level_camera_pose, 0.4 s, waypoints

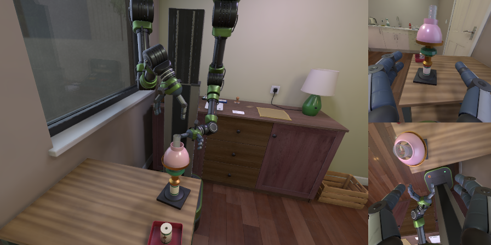R -43 282 716, 0 100 1, -93 -1 36, 100, tips 0 -59 145, 12 58 147, -12 58 147. L 48 471 797, -32 0 -95, -95 -1 32, 106, tips 0 62 145, 12 -61 147, -12 -61 146. Base. Camera 1420, 2 41 91, 100 -6 0
R489570429500600501407499536100t500500500i500500500m500500500 L512618449468500405405499532106t500500500i500500500m500500500 B500500500

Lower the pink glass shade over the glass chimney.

R487570433499600500407499536100 L512618449467501406406499533106t500499500
